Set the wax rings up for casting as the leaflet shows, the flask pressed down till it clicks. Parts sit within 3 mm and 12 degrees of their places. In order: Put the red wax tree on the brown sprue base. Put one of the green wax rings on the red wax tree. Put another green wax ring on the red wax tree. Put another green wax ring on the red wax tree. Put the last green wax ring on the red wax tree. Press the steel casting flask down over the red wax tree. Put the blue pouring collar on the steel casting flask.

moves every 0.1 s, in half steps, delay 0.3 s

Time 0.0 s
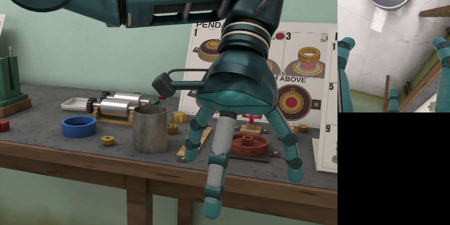C517 R519555356500600500542500591148t500416653i573542653m427542653e462493360

hold
R503498512503492501500t500506500i495497500m505497500
R508494530504480500500t500512500i490494500m510494500
R515488549507466500500t500511500i490494500m510494500
R520484570512454500500t500509500i491495500m509495500
R521480583513446499500t500506500i491495500m509495500
R521476587512440500500t500505500i491495500m509495500
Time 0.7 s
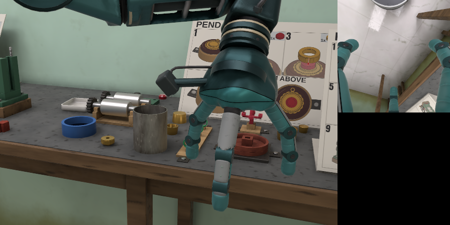C517 R520554361500600502532498595134t500425653i565538653m435538653e462493361

R516476588510438501500t500505500i491495500m509495500
R512476588509438499500t500507500i491495500m509495500
R507474588508440498500t500508500i491495500m509495500
R505472588506440499500t500508500i490494500m510494500
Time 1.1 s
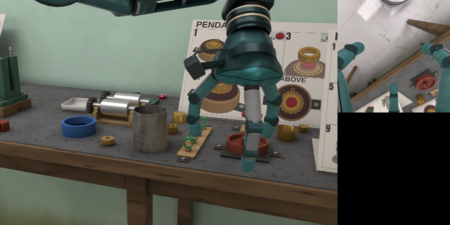C517 R524550379496599510489489599112t500433653i555532653m445532653e463492367

R501472585503438498500t500508500i490494500m510494500
R498472584502438496500t500508500i490494500m510494500
R495470584501438495500t500508500i490494500m510494500
R493468583500440493500t500509500i489494500m511494500
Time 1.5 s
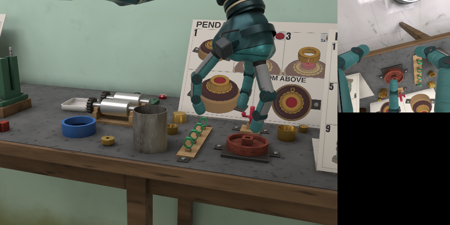C517 R525545396491599512450485586092t500441653i545526653m455526653e463490374

R491466584499440491500t500512500i489494500m511494500
R491466584497440490500t500512500i489493500m511493500
R489468580497442490500t500513500i495497500m505497500
R486468575497446488500t500513499i494497499m506497499
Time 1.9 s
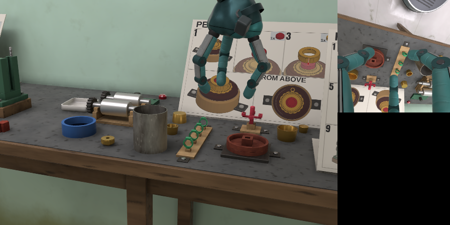C517 R524537417491599507413489548064t500453653i532518653m468518653e463488381

R487472561498456489500t500513499
R491480544498468492500t500508497i486492495m514492495
R496488525500482496500t500501500i499499500m501499500
Rt500502500i497498499m503498499
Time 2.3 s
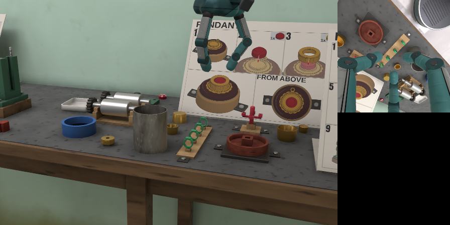C517 R521530434498600501400497507040t500469653i523513653m477513653e460486388

R500500500500498500500t500513496i488493494m512493494
R500500500t500500501i503502501m497502501
Rt500498501
Rt500494503 B505500495
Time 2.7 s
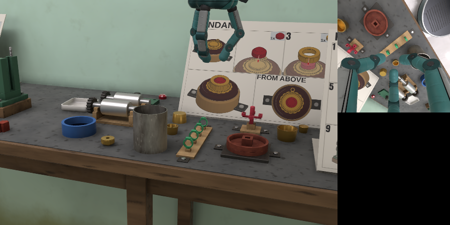C517 R520528439500600500400500495027t500475652i517510651m483510651e459485391

B518500483
B533499468
R509506506 B544498458
B547498456
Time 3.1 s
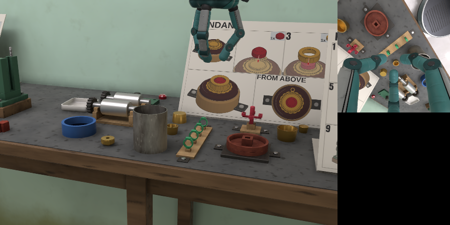C517 R522527439500600500400500496030t500476652i520511652m480511652e460485391

B542499462
B529499473
B514500487
R487490487 B510500498
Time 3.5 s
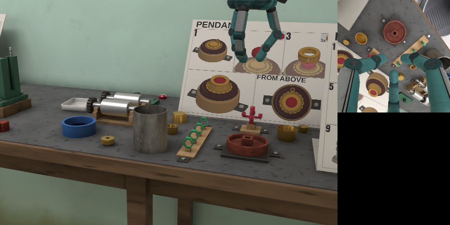C517 R544528443500600499400500508031t500476653i521512652m479512652e474485401

B516500502
B521500501
B515500500
hold
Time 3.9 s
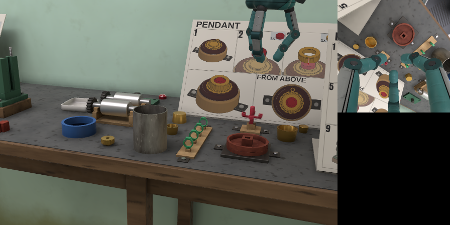C517 R550527443500600500401500512031t500476653i521512652m479512652e482485407

hold
hold
hold
hold
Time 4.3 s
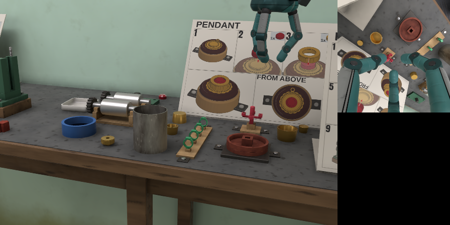C517 R555529451499600499401500512031t500476653i521512652m479512652e485485412

hold
hold
hold
hold
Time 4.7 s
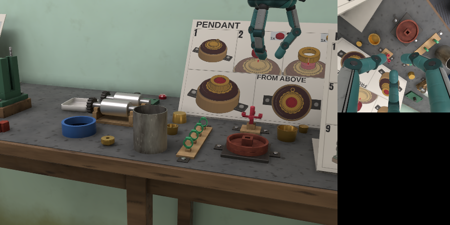C517 R552527448500600500401500512031t500476653i521512652m479512652e485485411

hold
R499504498e500506500
R503524503e500522500
R503540503e500536500
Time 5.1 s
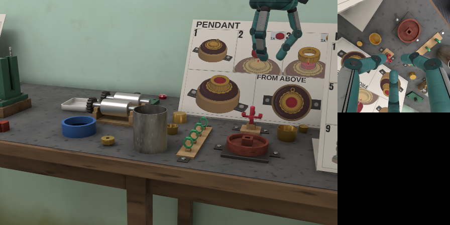C517 R553528448500600500401500512031t500476653i521512652m479512652e485485411

R501546502e499542498
R499544498e500542500
R497534497e500540500
R499520498e501528502
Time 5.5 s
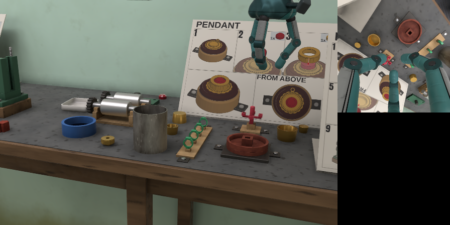C517 R553534449500600500401500512031t500476653i521512652m479512652e485490411

hold
hold
hold
hold
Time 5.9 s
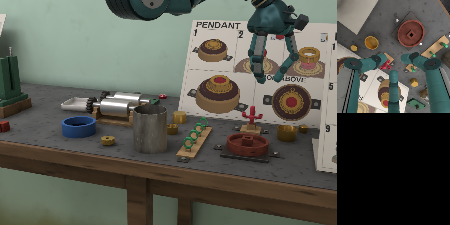C517 R553540448500600500401500512031t500476653i521512652m479512652e485498411

hold
R498512517500492500500
R498526538500484500500
R498538557500478500500
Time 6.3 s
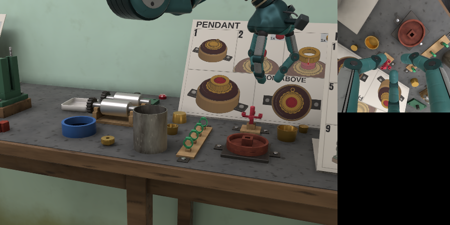C517 R553540448500600500401500512031t500476653i521512652m479512652e485498411

R500546568500472500500
R501552572502468499500
R498556569502470499500
R499558548502480499500
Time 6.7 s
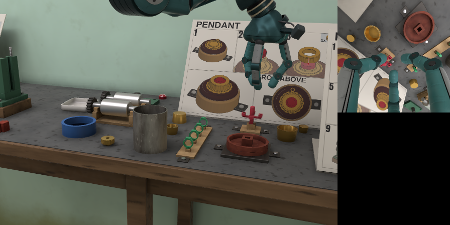C517 R553545456500600499400500501031t500476653i521512652m479512652e485496414

R499556524502490499500
R501548507
R501534502
R500518500
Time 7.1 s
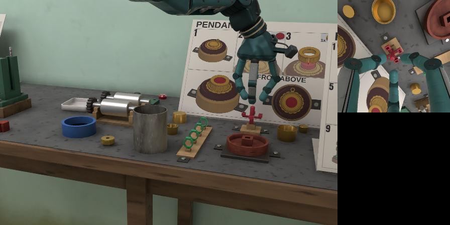C517 R552559470500600499402500480031t500476653i521512652m479512652e488491422

hold
hold
hold
Rt500503500i498499500m502499500
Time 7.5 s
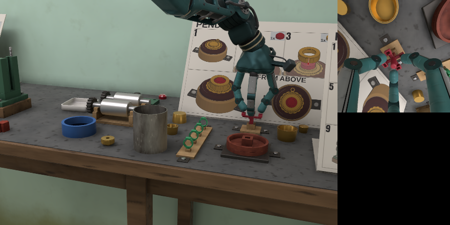C517 R552565471500600500402500479031t500476653i521512652m479512652e490488424

Rt500505500i496498500m504498500
Rt500505500
Rt500505500i496498500m504498500
Rt500505500i496498500m504498500
Rt500505500i496498500m504498500
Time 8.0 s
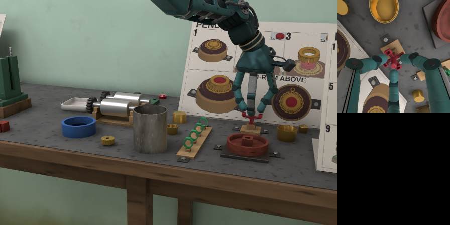C517 R552565471500600500402500480028t500478653i519511652m481511652e490488423

Rt500505500i496498500m504498500
Rt500505500i496498500m504498500
Rt500505500i496498500m504498500
Rt500501500i500500501m504498500
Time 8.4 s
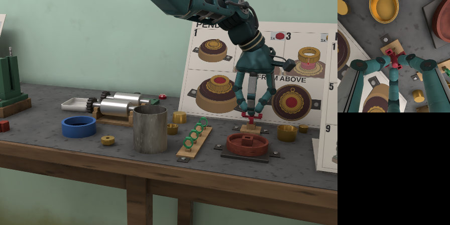C517 R552565471500600500402500480018t500484653i515509652m485509652e490488423

Ri501500500m504498500
Rt500503499i497498499m501499500
Rt500507497i492496496m504498497
Rt500509496i490494495m507496495
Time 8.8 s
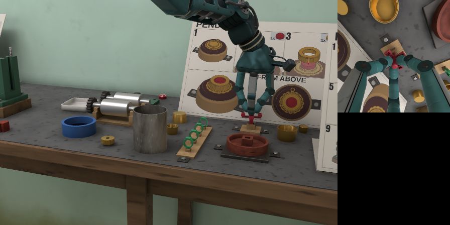C517 R552565471500600500402500480010t500488653i513507653m489506653e490488423

R500498500
R500482500
R499466496
R494458477i491494495m507496496
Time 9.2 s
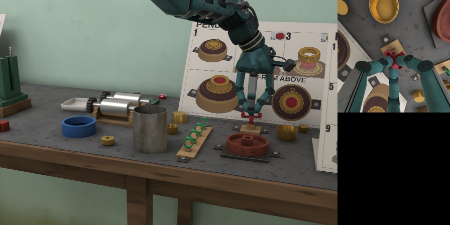C517 R552565471500600500402500480008t500489653i512507653m490506652e490488423

R487460456i490494495m508496496
R480470436t500509496i489493494m509495495
R476482421t500510495i488493493m510494494
R473492415
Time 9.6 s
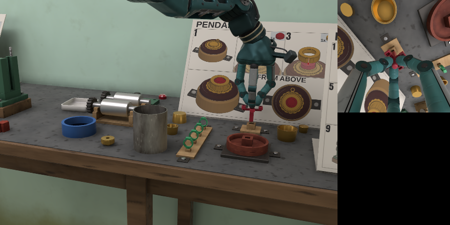C517 R552559469501600500402501480007t500490653i512507653m490506652e487492420

R473498415
R477504423
R479508434
R483512449
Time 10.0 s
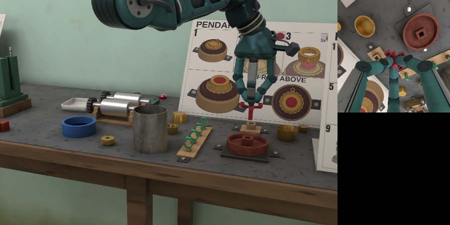C517 R547554453501600500402501480007t500490653i512507652m490506652e478503408

R489514465
R496508483
hold
R500500500
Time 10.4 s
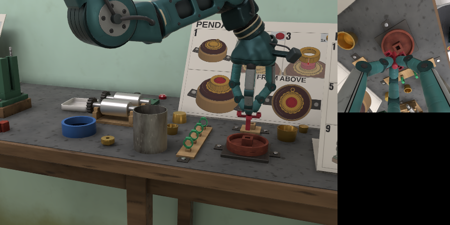C517 R543556438501600500402501480007t500490653i512507652m490506652e471508398

hold
hold
R501502502498506501500
R504504502497512503500
R504506502496514501500
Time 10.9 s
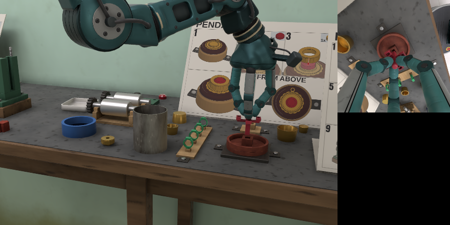C517 R542557436500600500402500480007t500490653i512507652m490506652e470509397

R503506503496514501500
R500508503
R500510500
R500514500
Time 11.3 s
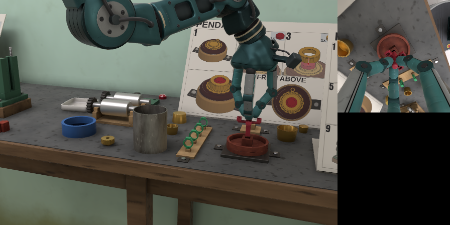C517 R543558436499600498401499487007t500490653i512507652m490506652e471508398

R500514500
R500514500
R500514500500502500500
R500508500
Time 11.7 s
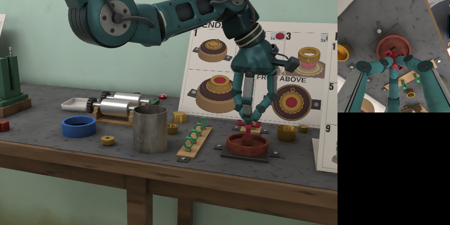C517 R543560436499600497401498490007t500490653i512507652m490506652e472508399

R500502500
hold
hold
Rt500505498i494496497m505498498
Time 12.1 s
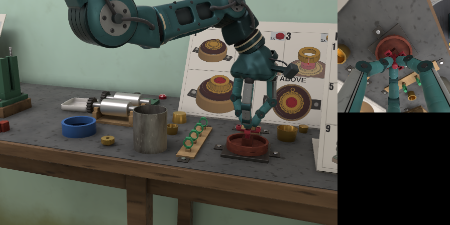C517 R543563436499600497400498491007t500490653i512507652m490506652e472508399

Rt500499500i499500500m501500500
Ri501500500m499500500
Rt500498500i501501500m499501500
Ri502501499m498501499
Rt500497500i502501500m497501500
Rt500491500i506503500m493504500
